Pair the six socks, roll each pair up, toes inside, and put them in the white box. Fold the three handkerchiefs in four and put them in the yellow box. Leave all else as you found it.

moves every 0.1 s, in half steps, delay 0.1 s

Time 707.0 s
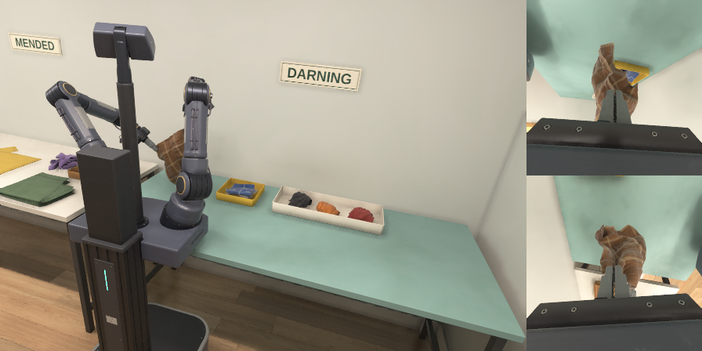C523 R416621653481596521485519403002e441561563 L374651653574567498504498600002e300577592

R493514478489520502500 L473488501500508519500
R492514480492520502500 L474488500501508517500
R492514480493522500500 L476486496501508517500
R490516479493522500500 L477486495502508518500
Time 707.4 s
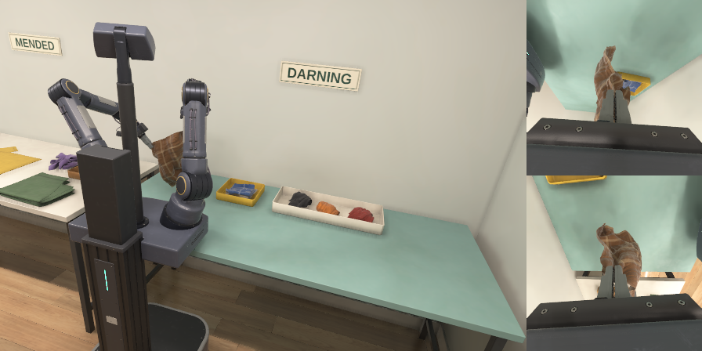C523 R414624649483597517469511405002e439561562 L368649654565576494510499599002e303574590

R493516478494522501500 L480488494503508517500
R493516478494524501500 L481486497503506517500
R493518478494524501500 L479486496502506518500
R490520479494522501500 L480486494502508518500
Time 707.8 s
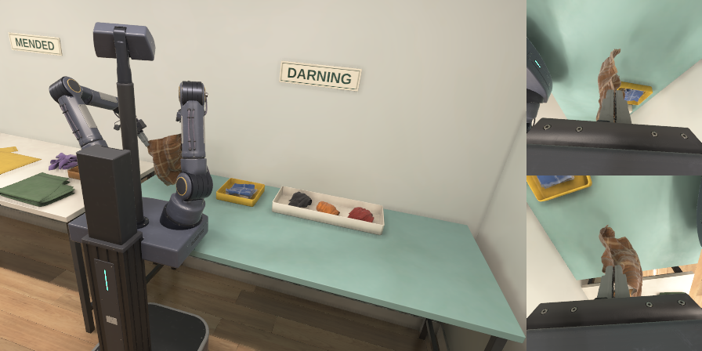C523 R412628645485598516454507411002e437561560 L363646654554584493515499599002e306572588

R490520479494522498500 L480484494505508518500
R488518478494522498500 L481484492505506518500
R490518479494522501500 L479484491503506517500
R491520477494522501500 L481484492503506517500
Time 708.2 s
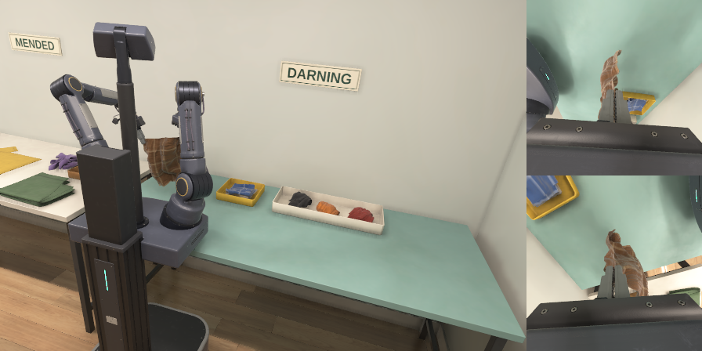C523 R409632642488598513440504420002e434560559 L359644653543590493520499598002e309569586

R490520479494524501500 L484484492502508518500
R488520478496524499500 L482484491504508519500
R488522478496524499500 L483482489504508519500
R488520478493520500500 L485482490503506517500
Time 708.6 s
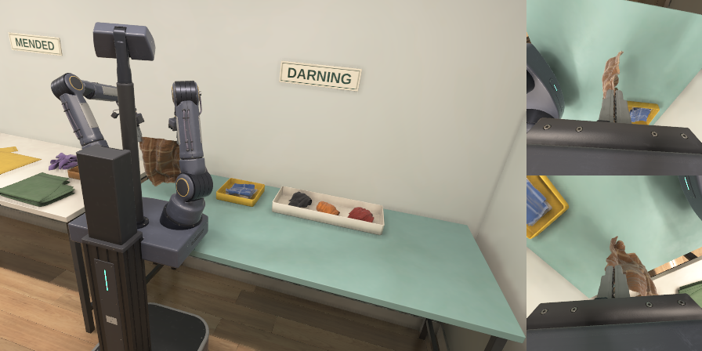C523 R407637638490599512428501431002e432560557 L355641652530595493525499597002e311568584

R494512484496512499500 L491488492
L498496496501502503500
hold
L502498497
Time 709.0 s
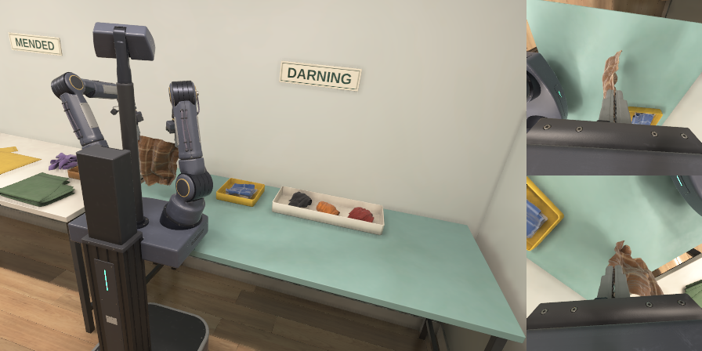C523 R405639635491599510423499437002e430560556 L353639651525597493528500596002e312566582

hold
hold
hold
hold
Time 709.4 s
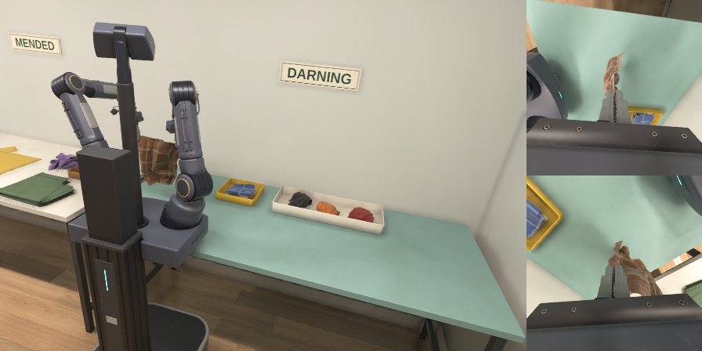C523 R406639636491599510423499436002e430560556 L353639651525597493528500596002e312566582

hold
hold
hold
L501498498
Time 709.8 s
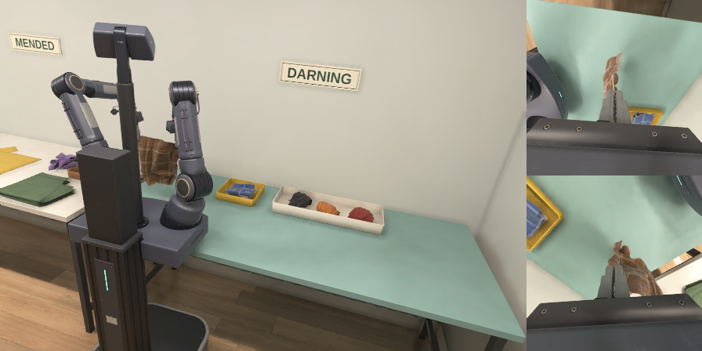C523 R406639636491599510423499436002e430560556 L353639651525597493528500596002e312566582

hold
hold
hold
hold
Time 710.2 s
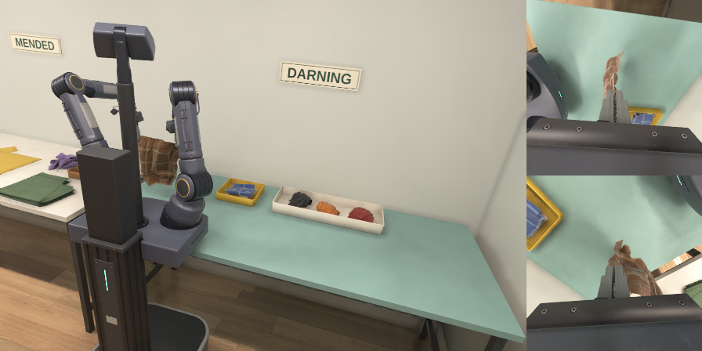C523 R405639636491599510423499436002e430560556 L353639651525597493528500596002e312566582

hold
hold
hold
hold
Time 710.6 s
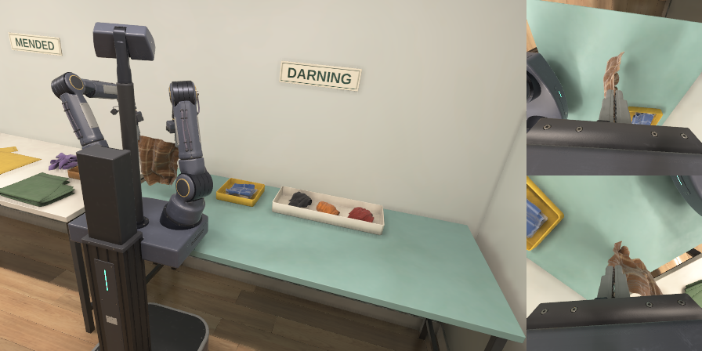C523 R406639636491599510423499436002e430560556 L353639651525597493528500596002e312566582

hold
hold
hold
hold
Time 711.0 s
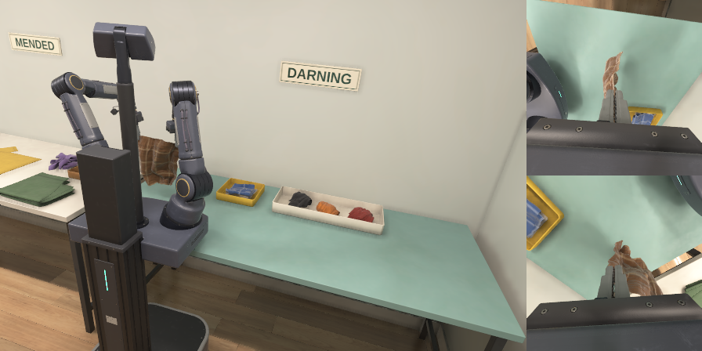C523 R406639636491599510423499436002e430560556 L353639651525597493528500596002e312566582

hold
R505500508503490499500 L505498508
R507502519504480498500 L508498517
R510504525505474496500 L511498524e484518532
R509504523505474496500 L511498524
